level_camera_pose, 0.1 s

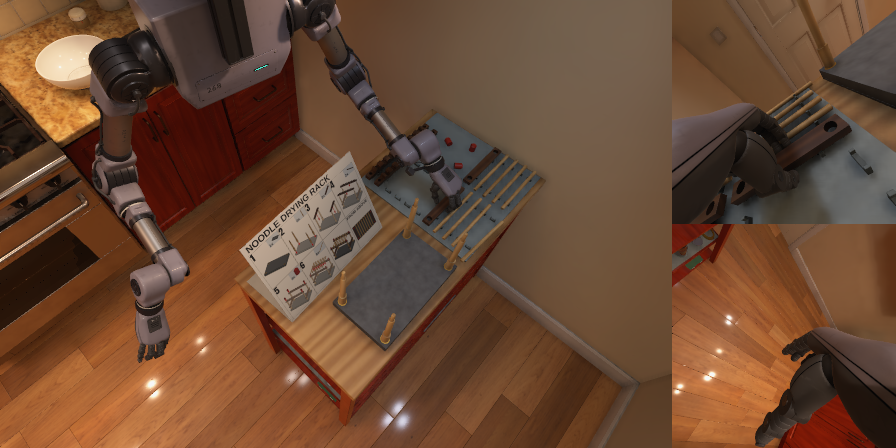R -507 1158 338, -61 79 7, 44 41 -80, 96, tips 15 -12 123, 26 105 124, 5 106 125, -16 106 122, -40 102 103. L 357 1175 769, 10 99 -10, -71 14 69, 33, tips 15 -23 124, 23 -71 125, 5 -71 125, -11 -40 66, -27 -38 59. Base. Camera 1204, 0 86 51, 100 0 0
R373789335439579507544541420096t500500500i500500500m500500500r500500500l500500500 L589794442510599490429514569033t500500500i500500500m500500500r500500500l500500500 B500500500

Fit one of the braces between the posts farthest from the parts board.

L589794442510599490429515569033m500501500r500500499
